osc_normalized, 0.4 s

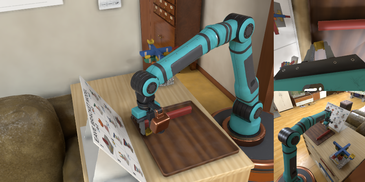R 789 233 37, 0 0 -100, -97 -25 0, 31. Camera 1067 1052 764, -24 -82 -53, -95 32 -6

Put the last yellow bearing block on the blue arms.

[-0.071, -0.111, 0.559, -0.002, -0.001, -0.058, 0.58]
